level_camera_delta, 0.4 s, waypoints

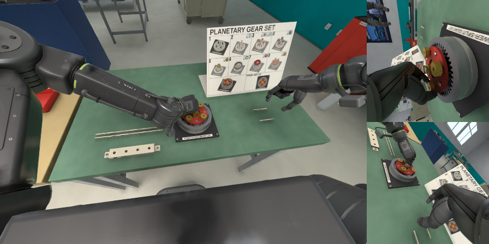R 302 300 267, 0 100 1, -67 -1 75, 25, tips 12 13 105, 12 66 106, 5 36 62, -9 33 55, -18 33 50. L 16 402 339, -15 71 69, -98 0 -22, 10, tips 15 -23 104, 13 -54 105, 5 -38 52, -9 -36 47, -18 -35 43. Base. Head -7 57. Camera 482, 0 84 54, 100 0 0

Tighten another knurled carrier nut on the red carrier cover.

R500500500500500500501t500500500i500500500m500501500r500500500l500500500 L500501501500511500490t497471488i506530485m500500500r500501501l500500500 B500500500
